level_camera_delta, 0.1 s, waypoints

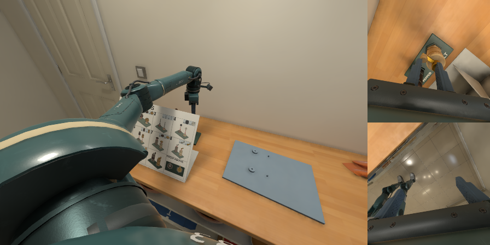R 636 190 -239, 0 100 0, 68 0 -73, 110. L 53 398 628, 4 100 0, -3 0 -100, 29. Base. Head 47 37. Camera 1444, 0 60 80, 100 0 0

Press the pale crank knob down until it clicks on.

R499500501 L503500506501474493500 B500500500 E496499
